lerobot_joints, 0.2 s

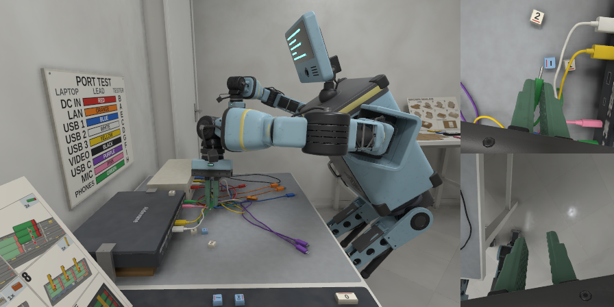R joints 147 49 -90 99 -73 102 -148, 511 -260 207, 3 2 -100, 35 -94 0, 23. L joints 139 49 -104 88 88 -94 120, 585 368 83, 4 23 -97, 99 -13 0, 8. Torso joints 304. Base. Camera 513 1049 398, 2 -97 -25, -100 -2 -3
{"right_j1.pos": 146.6, "right_j2.pos": 48.7, "right_j3.pos": -90.3, "right_j4.pos": 99.5, "right_j5.pos": -72.9, "right_j6.pos": 102.3, "right_j7.pos": -147.8, "right_grip.pos": 21, "left_j1.pos": 138.6, "left_j2.pos": 48.7, "left_j3.pos": -104.1, "left_j4.pos": 87.7, "left_j5.pos": 87.9, "left_j6.pos": -94.3, "left_j7.pos": 119.7, "left_grip.pos": 7, "t1.pos": 303.6, "forward.pos": 0.0, "left.pos": 0.0, "turn_left.pos": 0.0}

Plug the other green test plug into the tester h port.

{"right_j1.pos": 146.5, "right_j2.pos": 48.8, "right_j3.pos": -90.3, "right_j4.pos": 99.5, "right_j5.pos": -72.9, "right_j6.pos": 102.2, "right_j7.pos": -147.8, "right_grip.pos": 21, "left_j1.pos": 138.4, "left_j2.pos": 43.7, "left_j3.pos": -104.0, "left_j4.pos": 90.2, "left_j5.pos": 87.3, "left_j6.pos": -92.5, "left_j7.pos": 114.4, "left_grip.pos": 0, "t1.pos": 304.0, "forward.pos": 0.1, "left.pos": 0.0, "turn_left.pos": 0.0}
